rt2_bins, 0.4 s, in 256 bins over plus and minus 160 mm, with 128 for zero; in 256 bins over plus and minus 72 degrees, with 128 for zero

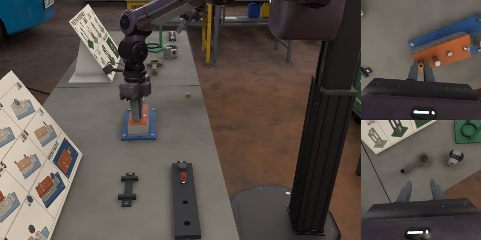R 464 -370 200, 51 -19 -84, -34 -94 0, 45. L 563 266 76, 0 1 -100, -33 -94 0, 12. Base. Camera 369 1248 576, 5 -89 -46, -100 -6 0

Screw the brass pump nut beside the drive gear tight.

0 128 128 128 128 128 128 151 127 128 128 128 128 46 254 128 128 128
